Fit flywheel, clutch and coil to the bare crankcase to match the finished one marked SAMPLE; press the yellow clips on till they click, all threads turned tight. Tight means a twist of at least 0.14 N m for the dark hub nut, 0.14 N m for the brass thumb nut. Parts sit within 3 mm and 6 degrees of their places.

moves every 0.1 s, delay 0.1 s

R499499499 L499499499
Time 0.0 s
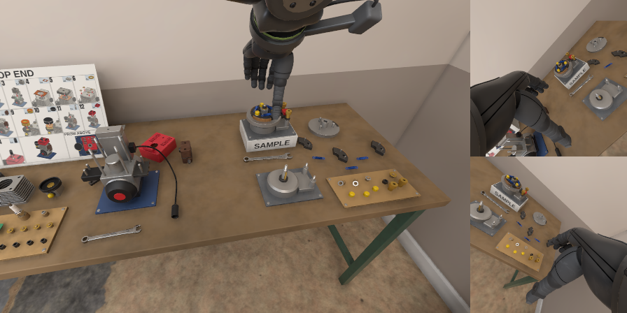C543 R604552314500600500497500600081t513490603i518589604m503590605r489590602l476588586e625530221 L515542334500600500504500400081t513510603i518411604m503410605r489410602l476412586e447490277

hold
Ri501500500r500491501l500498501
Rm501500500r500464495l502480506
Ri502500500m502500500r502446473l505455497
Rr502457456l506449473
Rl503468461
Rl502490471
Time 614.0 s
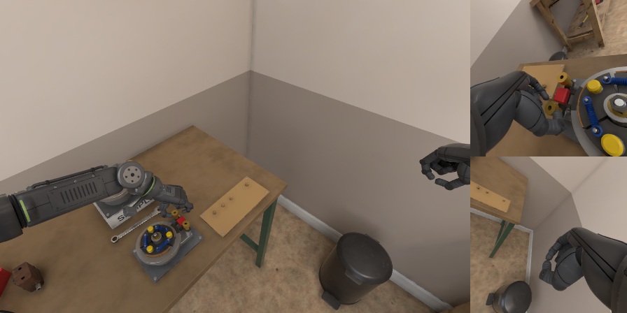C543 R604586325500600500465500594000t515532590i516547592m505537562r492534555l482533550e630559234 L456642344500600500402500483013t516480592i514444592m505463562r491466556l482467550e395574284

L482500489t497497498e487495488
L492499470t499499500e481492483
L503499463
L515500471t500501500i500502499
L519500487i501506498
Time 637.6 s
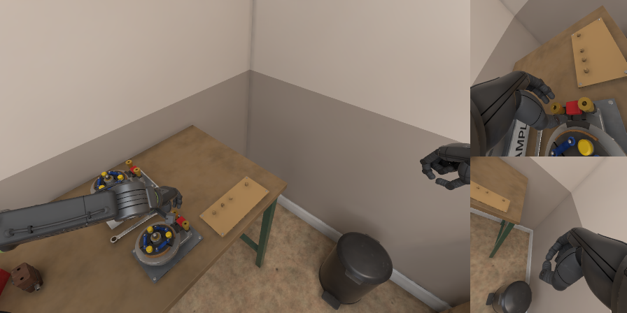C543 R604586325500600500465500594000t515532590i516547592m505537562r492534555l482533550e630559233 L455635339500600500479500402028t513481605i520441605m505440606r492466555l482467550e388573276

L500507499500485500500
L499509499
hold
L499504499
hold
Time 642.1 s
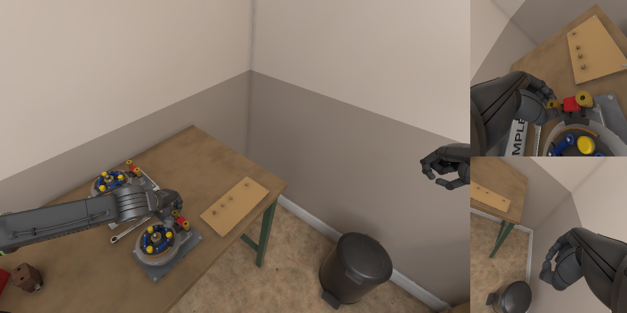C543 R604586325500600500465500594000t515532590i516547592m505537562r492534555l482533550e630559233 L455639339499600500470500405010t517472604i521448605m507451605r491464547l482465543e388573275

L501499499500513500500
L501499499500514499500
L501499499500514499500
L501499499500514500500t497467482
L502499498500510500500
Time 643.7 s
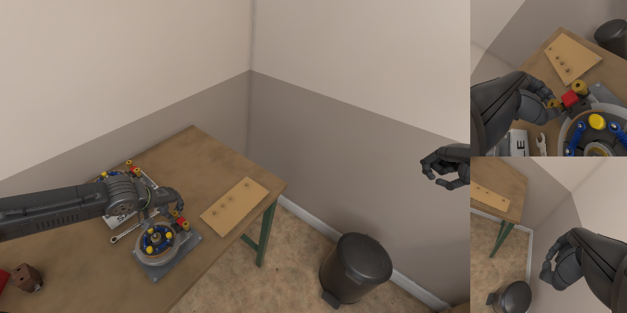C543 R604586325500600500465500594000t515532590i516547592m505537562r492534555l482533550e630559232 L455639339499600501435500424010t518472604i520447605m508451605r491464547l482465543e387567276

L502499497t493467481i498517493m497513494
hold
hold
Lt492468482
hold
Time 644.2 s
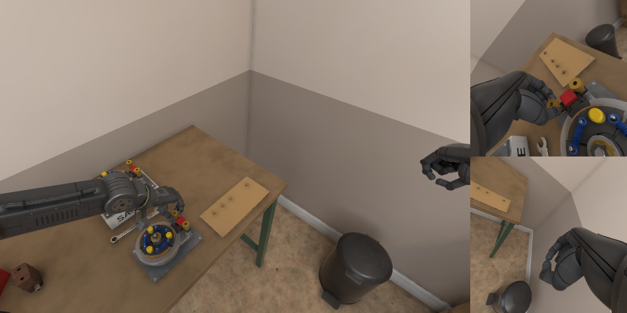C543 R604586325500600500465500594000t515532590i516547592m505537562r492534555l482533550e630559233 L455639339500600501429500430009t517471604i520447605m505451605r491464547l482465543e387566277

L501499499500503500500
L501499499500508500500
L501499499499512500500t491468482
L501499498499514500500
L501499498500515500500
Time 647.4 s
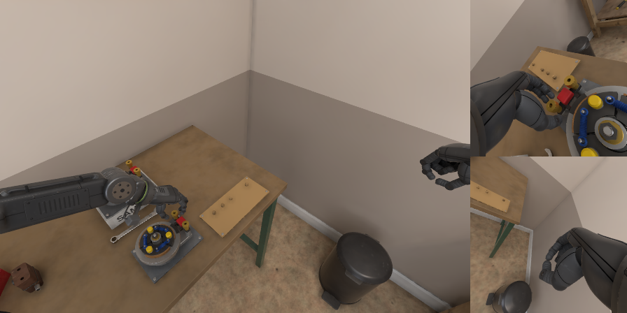C543 R604586325500600500465500594000t515532590i516547592m505537562r492534555l482533550e630559233 L455639339500600501413500450030t513482604i520439605m505439605r492466555l482467550e388566279

L499489499e499492501
L499481499
L499476498
L500472499
L499474499
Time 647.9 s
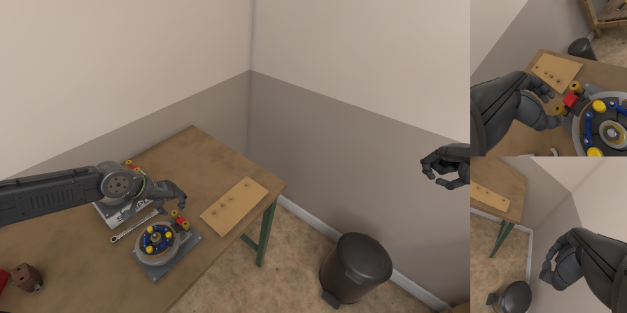C543 R604586325500600500465500594000t515532590i516547592m505537562r492534555l482533550e630559233 L455632339500600501413500450030t513482604i520439605m505439605r492466555l482467550e387562278

L500482499
L499490499
hold
hold
hold
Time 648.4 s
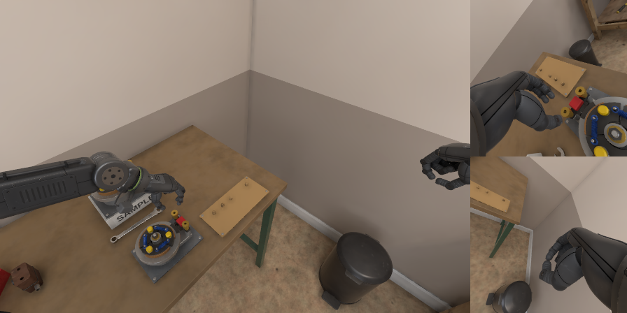C543 R604586325500600500465500594000t515532590i516547592m505537562r492534555l482533550e630559233 L455627339500600501413500450030t513482604i520439605m505439605r492466555l482467550e386560277

L497491498500499500500t500503500i500497500m500497500
L493482496500497500500t500509500i500491500m500492500
L483474493500494500500t500514500i500486500m500487500
L472471489500490500500i500488500m500488500
L461471485500487500500m500493500
L455471483500485500500
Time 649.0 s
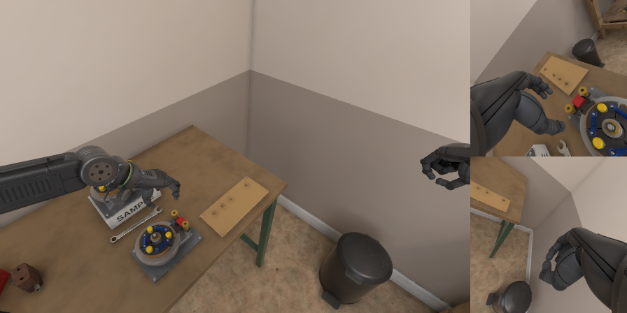C543 R604586325500600500465500594000t515532590i516547592m505537562r492534555l482533550e629559233 L450620337500600501416500445054t513494605i520427606m505427605r492466555l482467550e382557272

L456473483499486500500
L460476485499487500500
L467481488499489500500
L473485491500491500500
L483491493
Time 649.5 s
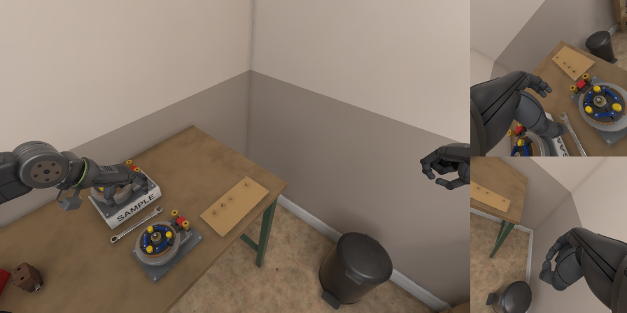C543 R604585325500600500465500594000t515532590i516547592m505537562r492534555l482533550e630559233 L433609332500600500429500430059t513497604i520424605m505425605r492466555l482467550e375554256

L491495496
hold
hold
hold
hold
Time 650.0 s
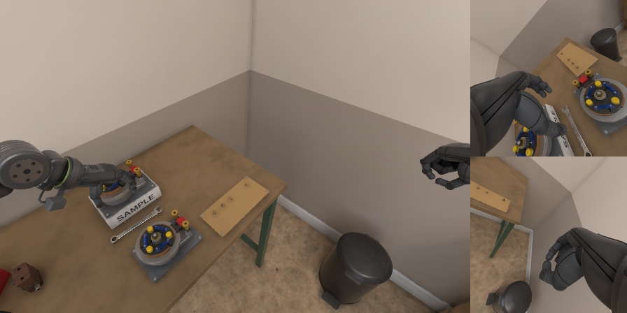C543 R604586325500600500465500594000t515532590i516547592m505537562r492534555l482533550e630559233 L429607330500600500432500427059t513497604i520424606m505425605r492466555l482467550e373553251

hold
hold
hold
hold
hold
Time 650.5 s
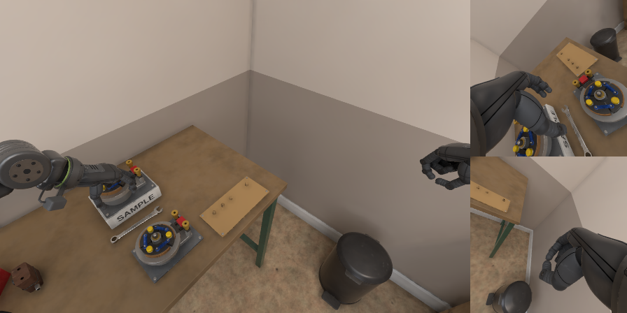C543 R604586325500600500465500594000t515532590i516547592m505537562r492534555l482533550e630559233 L429607330500600500432500427059t513497604i520424606m505425605r492466555l482467550e373553251

done
